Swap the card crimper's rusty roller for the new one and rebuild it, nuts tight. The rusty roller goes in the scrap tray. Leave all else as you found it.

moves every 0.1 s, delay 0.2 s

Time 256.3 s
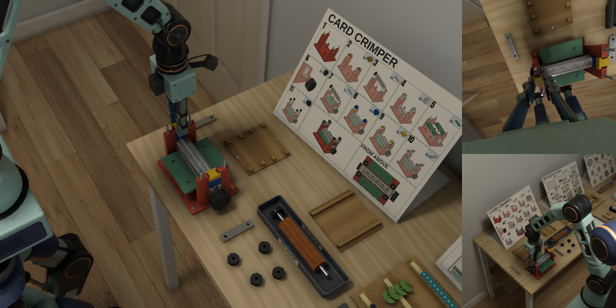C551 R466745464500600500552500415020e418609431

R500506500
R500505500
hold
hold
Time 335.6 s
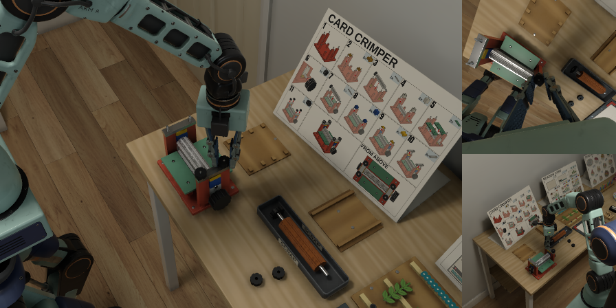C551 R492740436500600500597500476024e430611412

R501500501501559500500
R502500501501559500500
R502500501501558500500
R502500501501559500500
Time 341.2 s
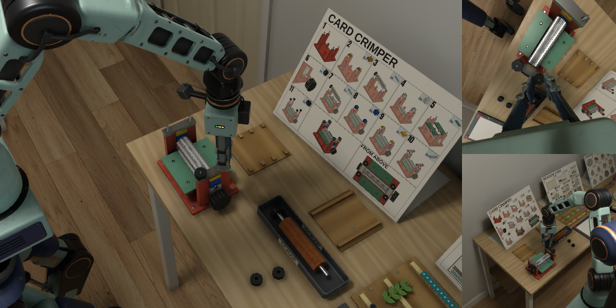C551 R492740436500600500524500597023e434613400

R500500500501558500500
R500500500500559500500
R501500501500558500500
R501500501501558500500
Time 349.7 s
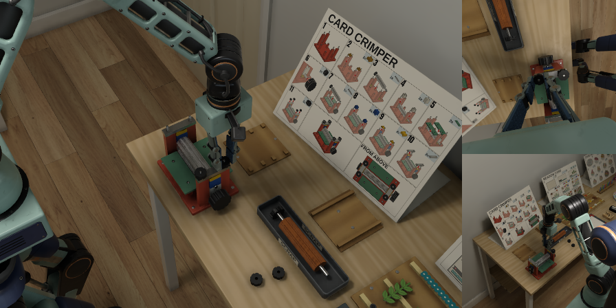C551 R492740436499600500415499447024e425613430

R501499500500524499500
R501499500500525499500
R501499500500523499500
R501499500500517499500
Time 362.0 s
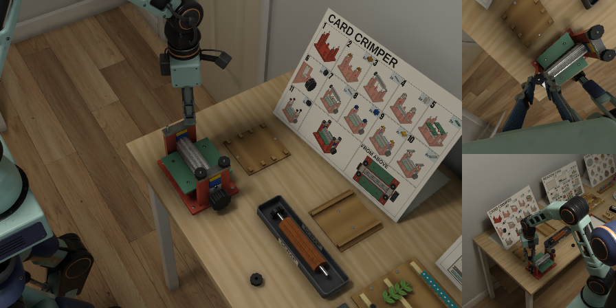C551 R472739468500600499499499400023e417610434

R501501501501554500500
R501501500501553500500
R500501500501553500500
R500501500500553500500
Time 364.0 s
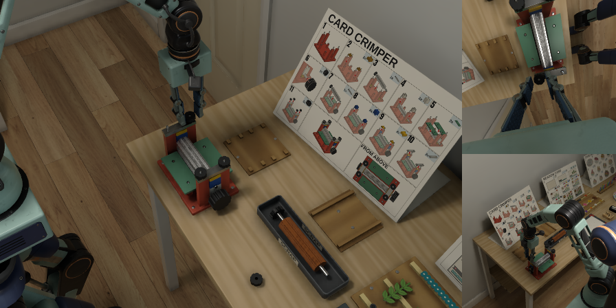C551 R472739468500600500422500438033e413611440

R500500499500441500500
R500500499500441500500
R500500500500442500500
R500500500500442499500
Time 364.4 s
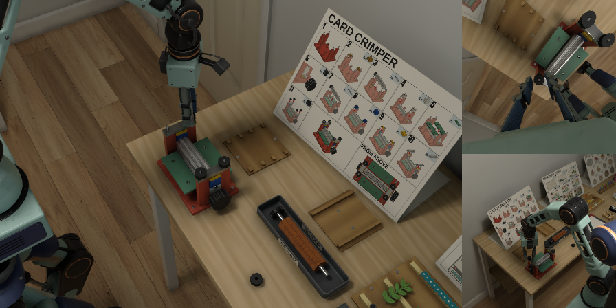C551 R472739468500600500500500400033e416610435

R500500500500441499500
R500500500499442500500
R501500500499441500500
R500500500500442500500
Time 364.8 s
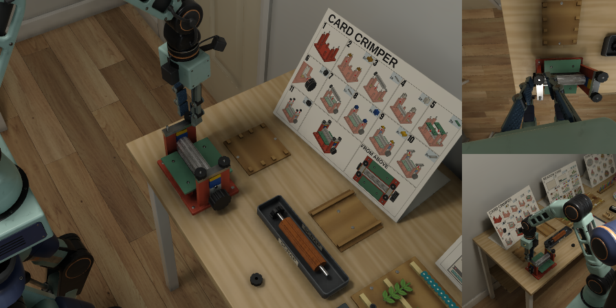C551 R472739468501600500578500437033e420609429

R500500500500441500500
R500500500499442500500
R500500500499442500500
R500500500500443500500
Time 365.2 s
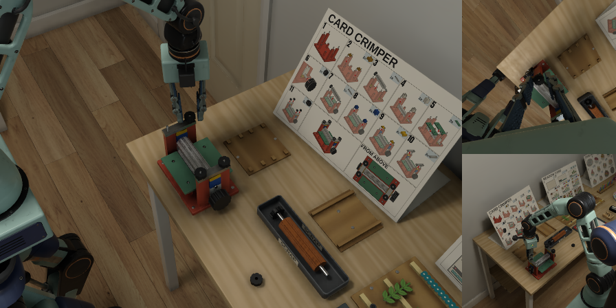C551 R472739468500600500597500523033e424610424

R500500499500441500500
R500500499500442500500
R500500500500442500500
R500500500500443499500
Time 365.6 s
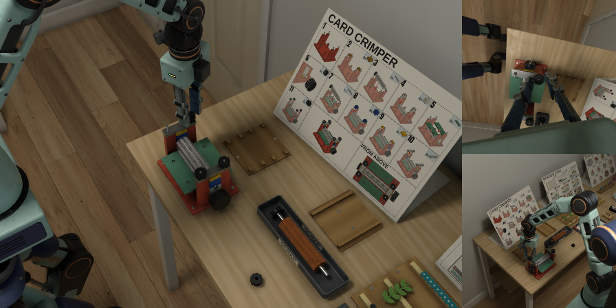C551 R472739468500600500543500590033e428611419

R500500500500442500500
R499501500500455500467
R501500500500479500500
R500500500
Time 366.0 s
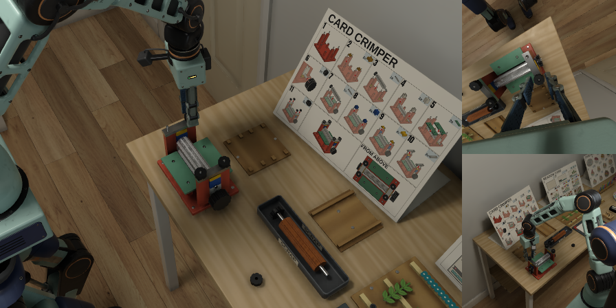C551 R472739468500600500459500591033e433613413

hold
hold
hold
R500500500500513500500
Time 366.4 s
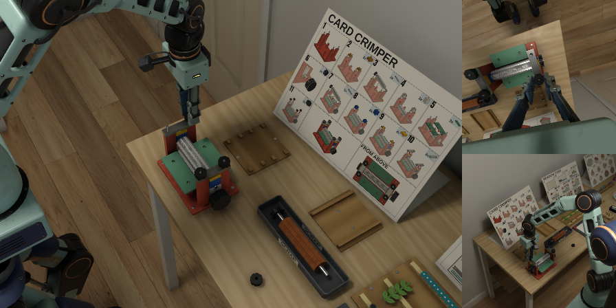C551 R472739468500600500450500587024e434614411

R500500500500537500500
R500500500500553500500
R500500500500558500500
R500500500501558500500
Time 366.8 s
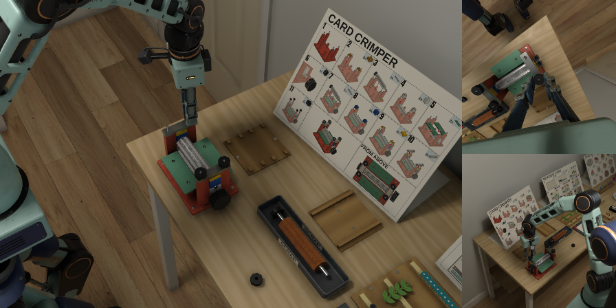C551 R472739468500600500485500599024e432613413

R500500500501557500500
R500500500501558500500
R500500500501559500500
R500500500501558500500
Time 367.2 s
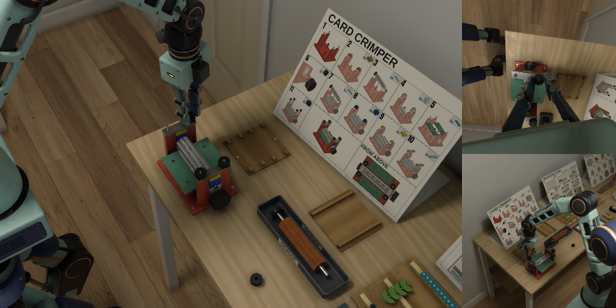C551 R472739468500600500568500573024e428611419

R500500500501559500500
R500500501501559500500
R500500501500559500500
R500499501500559500500
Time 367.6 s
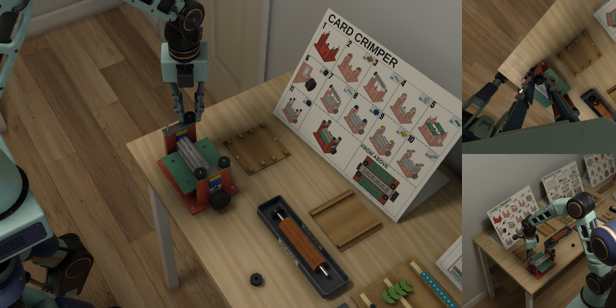C551 R472739468500600500600500493024e423610425

R500500501501558500500
R500500501501557500500
R500500501500558500500
R500500501501559501500
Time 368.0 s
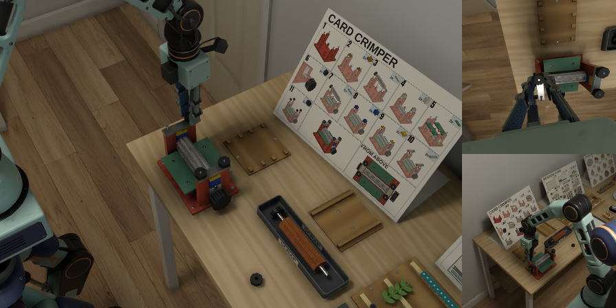C551 R472739468500600500557500418024e420610430

R500500500501559500500
R500500501501558500500
R500500501501559500500
R500500501501558500500
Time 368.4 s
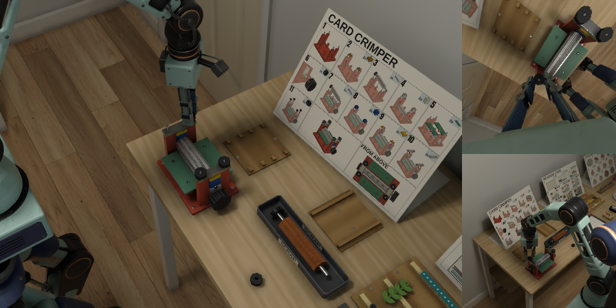C551 R472740468500600499470499405024e416610435

R500500501501558500500
R500500500501558500500
R500500500501559500500
R500500501501546500500
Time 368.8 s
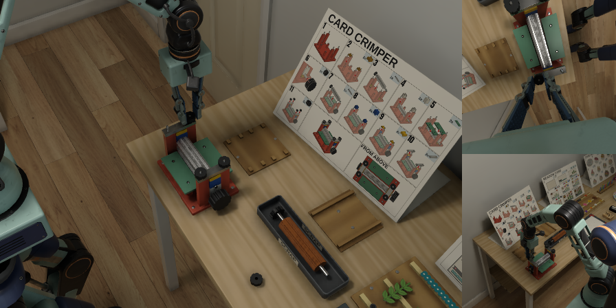C551 R472740468500600499407499463024e413611441

R500500501501522500500
hold
hold
R500500501500499500510
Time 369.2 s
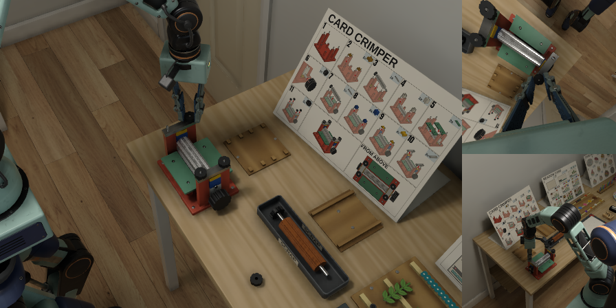C551 R472739468499600500401499515024e410612445

R500500501500499500509
hold
hold
R499500499500496500500
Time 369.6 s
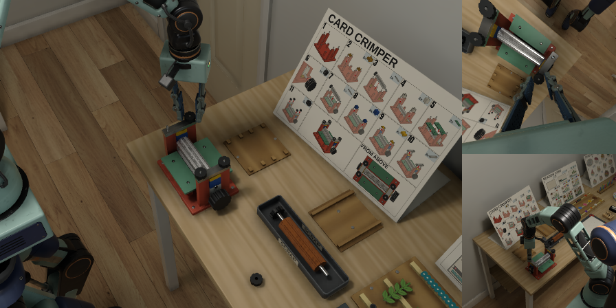C551 R472739468499600500401500515033e410612445

R499500499500475499500
R500500499500453499500
R501500499500444500500
R501500500499441500500
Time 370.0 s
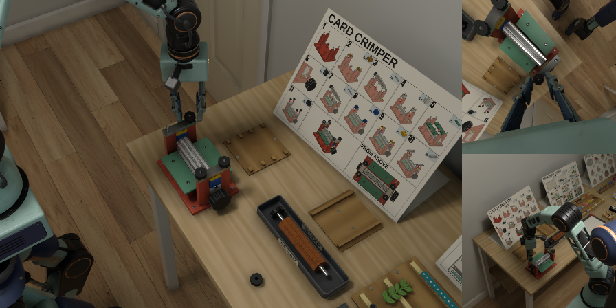C551 R472740468500600500401500489033e410611443

R500500501499442499500
R500499500500441500500
R500499499500441500500
R500500500500441500500
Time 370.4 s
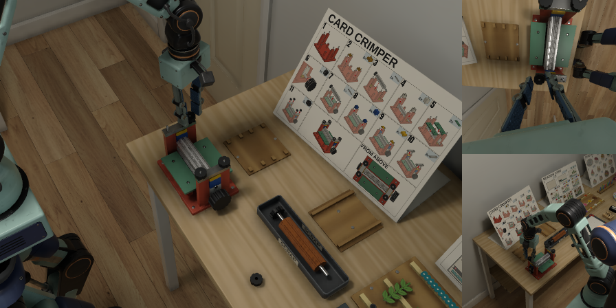C551 R472740468500600499446500416033e414610438

R500501500500441500500
R501500500500441500500
R500500500500442499500
R499500500500443499500
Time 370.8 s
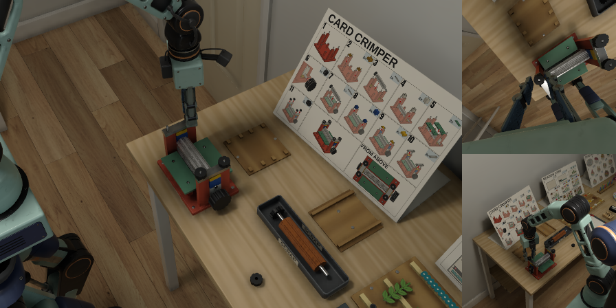C551 R472740468500600500533500406033e418610432

R500500500499442500500
R501500500499441500500
R500500500500440500500
R499500500500441500500
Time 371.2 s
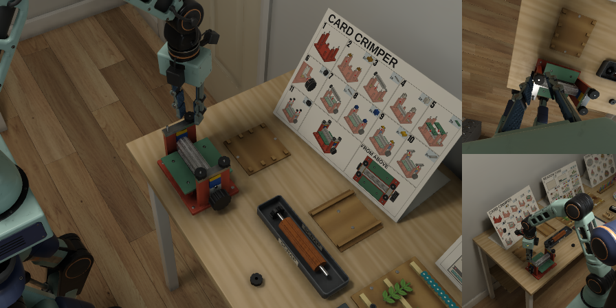C551 R472739468500600500594500466033e421610427

R500500500499442499500
R501500500499441499500
R500500499500442500500
R500500499500443500500
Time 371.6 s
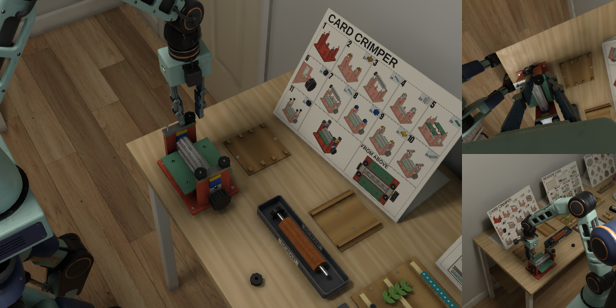C551 R472739468500600500584500554033e425610422

R500501500500442500500
R499501501499441500500
R500500500499442500500
R500500500500445500467
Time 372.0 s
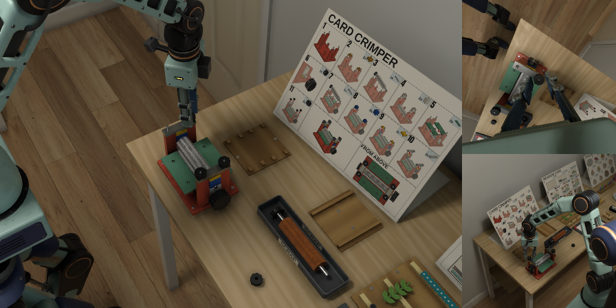C551 R472740468500600500512500599033e430612416

R501500500500466500500
R500500500500488500500
hold
hold
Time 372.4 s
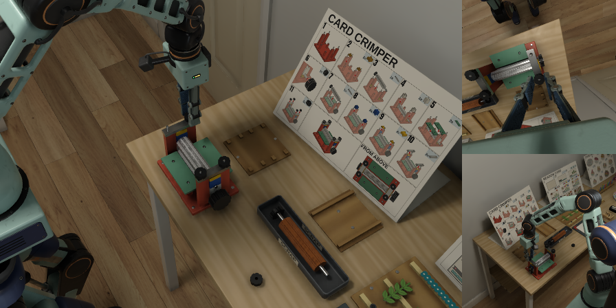C551 R472739468500600500450500587025e434614411

hold
R500500499500505500500
R500500499500525500500
R500500499500547500500
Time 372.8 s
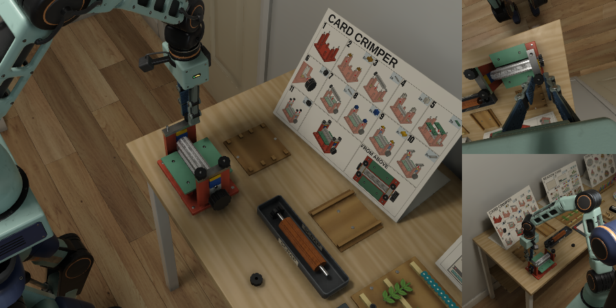C551 R472739468500600500451500587024e434614411

R499500500501558500500
R499500500501559500500
R499500500501559500500
R500500500501558500500
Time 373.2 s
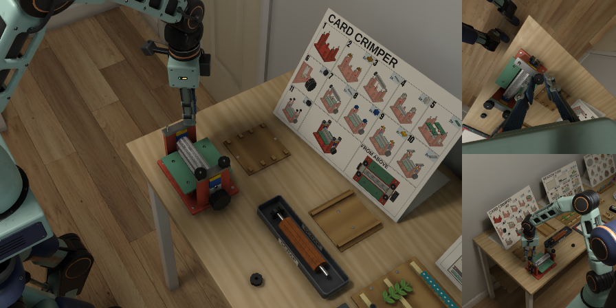C551 R472739468500600500519500598024e431612416

R500500500501559500500
R500500500501560500500
R500500501501559500500
R500500501501559500500
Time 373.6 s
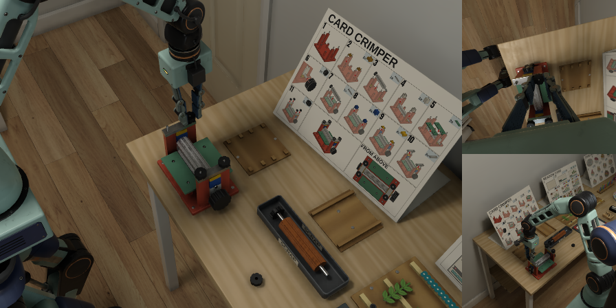C551 R472740468500600499588501547024e426611421

R500500501501559500500
R500500501501558500500
R500500501500559500500
R501500501500559500500
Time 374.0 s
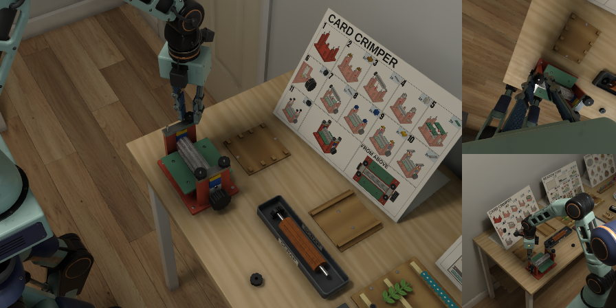C551 R472740468500600500592500461024e422610426

R501500501501559500500
R501500501501558500500
R501500500501558500500
R501500500501558500500
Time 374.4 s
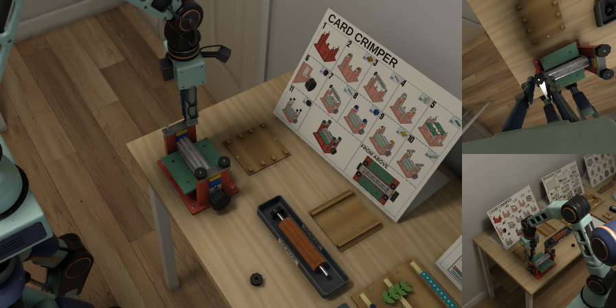C551 R472740468500600499526499403024e418610432

R501500500501558500500
R501500500501559500500
R501500500501558500500
R500500499501558500500
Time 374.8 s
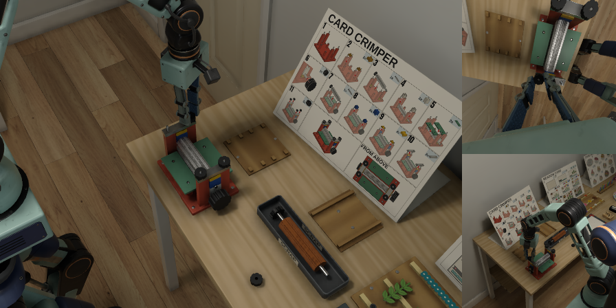C551 R472740468499600499440499420024e415610437

R500500499501559500500
R500500499500555500500
R500500499500534500500
hold
